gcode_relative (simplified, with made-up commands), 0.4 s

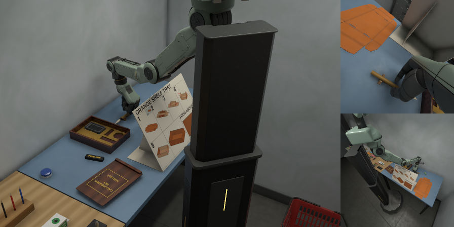R 606 197 38, 20 19 -96, -75 -61 -28, 9, tips 20 36 149, 21 76 150, 8 53 89, -13 49 80. Base. Camera -1051 508 1093, 80 -26 -54, -30 -95 2

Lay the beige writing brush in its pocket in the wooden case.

G91 G1 X-0.7 Y-0.4 Z-12.2 A0.0 B0.4 C-0.2 S8.5
M100 (thumb) 0.0 -1.7 1.0
M100 (index) 0.0 2.5 1.0
M100 (middle) 0.0 0.1 1.8
M100 (ring) 0.0 -1.0 1.0
